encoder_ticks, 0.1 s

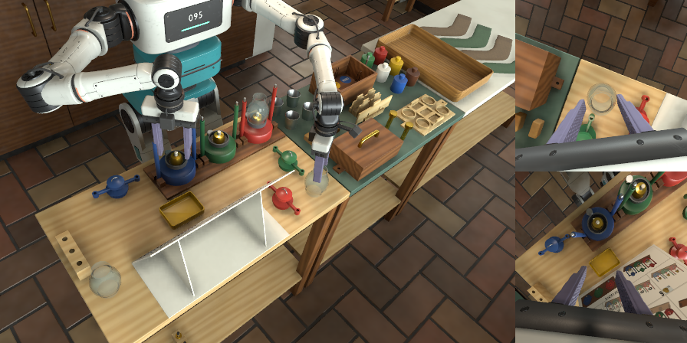R joints 93 55 -75 108 -83 105 -81, 429 -260 227, 0 0 -100, 71 71 0, 62. L joints 89 10 -97 46 -93 81 -113, 640 130 96, 11 6 -99, 50 -87 0, 66. Torso joints 377. Base. Camera 1107 -633 1059, -45 47 -76, 63 77 10
3101,2672,1191,3278,1101,3245,1132,62,3058,2158,949,2568,993,2974,758,66,377,0,0,2048

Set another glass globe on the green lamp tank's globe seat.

3101,2672,1191,3278,1101,3245,1132,62,3058,2158,949,2569,993,2974,758,43,377,0,0,2048
